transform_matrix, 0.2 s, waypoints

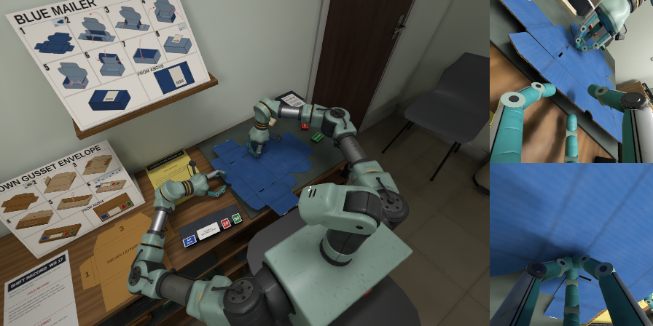R 599 -154 26, -2 24 -97, -13 96 25, 0, tips 0 -5 145, 5 3 146, -5 4 146. L 541 59 50, 9 -90 -43, -17 -43 88, 56, tips 0 36 146, 31 -17 146, -32 -18 147. Base. Camera -42 234 862, 57 -29 -77, -52 -85 -6
right matrix: -0.992 -0.128 -0.024 0.599 -0.130 0.961 0.244 -0.154 -0.008 0.245 -0.969 0.026; gripper: 0.000; thumb: 0.000 -0.005 0.145; index: 0.005 0.003 0.146; middle: -0.005 0.004 0.146
left matrix: 0.981 -0.174 0.087 0.541 0.003 -0.434 -0.901 0.059 0.194 0.884 -0.425 0.050; gripper: 0.056; thumb: 0.000 0.036 0.146; index: 0.031 -0.017 0.146; middle: -0.032 -0.018 0.147
base: 0.000 0.000 0.000

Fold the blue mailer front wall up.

right matrix: -0.991 -0.127 -0.032 0.598 -0.131 0.961 0.242 -0.153 0.000 0.244 -0.970 0.018; gripper: 0.048; thumb: 0.000 0.024 0.123; index: -0.031 -0.018 0.109; middle: 0.032 -0.019 0.108
left matrix: 0.937 -0.225 0.268 0.541 0.133 -0.479 -0.868 0.051 0.323 0.849 -0.419 0.056; index: 0.033 -0.014 0.147; middle: -0.031 -0.018 0.146
